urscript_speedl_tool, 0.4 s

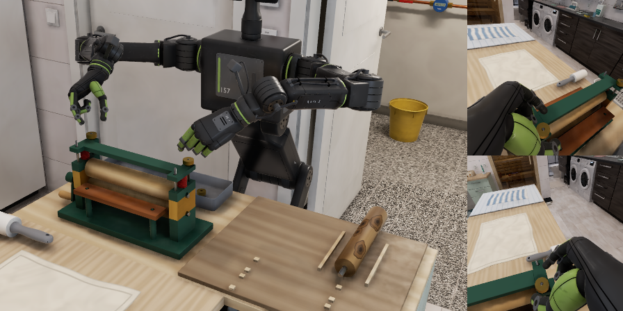R -350 538 1352, 35 74 -58, -86 0 -52, 26, tips 14 19 124, 16 77 125, 6 43 71, -10 41 63, -22 40 56. L -84 538 1205, -48 74 47, 70 0 72, 27, tips 15 -17 124, 15 -75 125, 6 -44 74, -10 -40 66, -21 -39 59. Base. Camera 1648, 1 42 91, 100 -3 0

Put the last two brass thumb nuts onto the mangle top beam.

speedl(in_tool([-0.079, -0.112, -0.059, 0.07, -0.65, -0.18]), a=5) # right
rq_move(186) # right
set_thumb([0.002, 0.000, 0.002]) # right
set_index([0.000, -0.002, 0.000]) # right
set_middle([0.000, 0.000, 0.002]) # right
set_ring([0.000, -0.001, 0.005]) # right
set_little([0.000, -0.001, 0.007]) # right
speedl(in_tool([0.074, 0.131, 0.086, -0.02, -0.64, 0.04]), a=5) # left
rq_move(184) # left
set_thumb([0.000, 0.000, 0.000]) # left
set_index([0.000, 0.000, 0.000]) # left
set_middle([0.000, 0.000, 0.000]) # left
set_ring([0.000, 0.000, 0.000]) # left
set_little([0.000, 0.000, 0.000]) # left
set_base([0.000, 0.000, 0.000])
